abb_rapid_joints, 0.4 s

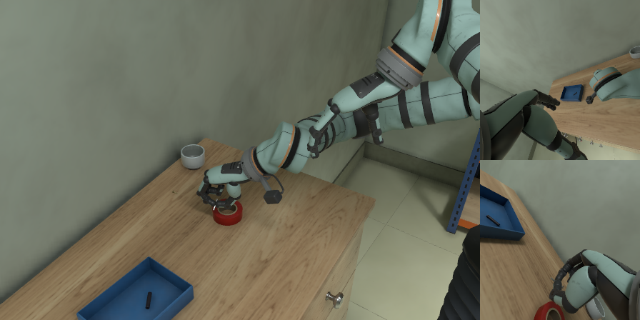R joints 56 42 -36 91 51 -107 99, 631 -253 70, 21 -11 -97, 87 -43 23, 0, tips 15 32 90, 17 42 92, 6 37 54. L joints 122 28 -71 85 119 -115 121, 461 -84 301, 0 0 -100, -100 0 0, 81, tips 13 10 103, 18 -89 104, 3 -90 105. Torso joints 287. Camera 744 478 719, -18 -79 -59, -98 22 0
T_ROB_R: MoveAbsJ [56.4,41.6,-36.3,91.1,50.8,-107.3,98.8], vmax, fine, tool0;
T_ROB_R: g_MoveTo 0.0;
T_ROB_R: Set_thumb [14.8,32.4,90.3];
T_ROB_R: Set_index [16.6,42.3,91.6];
T_ROB_R: Set_middle [5.6,37.3,54.3];
T_ROB_L: MoveAbsJ [121.8,27.9,-71.0,84.8,119.3,-114.6,120.8], vmax, fine, tool0;
T_ROB_L: g_MoveTo 80.6;
T_ROB_L: Set_thumb [12.7,10.3,103.3];
T_ROB_L: Set_index [17.8,-89.0,104.3];
T_ROB_L: Set_middle [3.4,-89.5,105.2];
Set_torso [287.4];

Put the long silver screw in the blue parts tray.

T_ROB_R: MoveAbsJ [66.4,34.3,-44.7,71.7,40.3,-81.7,83.9], vmax, fine, tool0;
T_ROB_R: Set_thumb [15.6,36.4,88.5];
T_ROB_R: Set_index [17.4,37.6,88.6];
T_ROB_L: MoveAbsJ [121.8,27.9,-71.0,84.9,119.3,-114.6,120.8], vmax, fine, tool0;
